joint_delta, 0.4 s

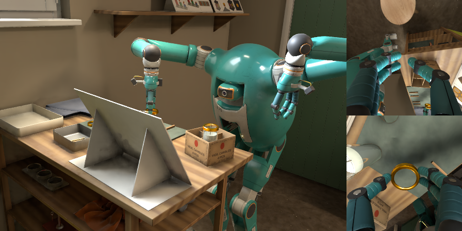R joints 109 61 -71 105 -82 92 17, 484 -138 129, 1 0 -100, -62 -79 0, 51, tips 0 -33 145, 12 33 146, -12 36 146. L joints 97 120 -60 123 -54 93 27, 320 370 216, -7 -16 -98, 99 -9 -6, 12, tips 0 16 146, 12 -14 146, -12 -14 146. Torso joints 417. Base. Camera 1279 912 546, -63 -71 -32, -76 65 4

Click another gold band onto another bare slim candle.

R591395496278535568490486t500505499i500497500m500497500 L499499499500499499500499t500500500i500501500m500500500 B500500500
